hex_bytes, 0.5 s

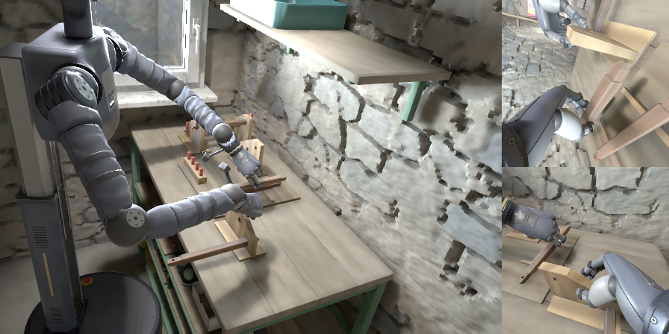R 62 788 1046, -23 84 50, 90 -1 43, 13, tips 16 31 124, 24 59 126, 6 60 125, -10 43 56, -22 42 51. L 108 803 1235, 51 82 27, -47 0 88, 17, tips 15 -30 124, 24 -62 125, 6 -63 125, -10 -43 56, -22 -42 51. Base. Camera 907, 6 51 86, 99 -12 0

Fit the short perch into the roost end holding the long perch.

800800800800800800FE980080080080080080080080080080080080080080080094283737280680E7DDF82800800800800800800800800800800800800800800800800800800
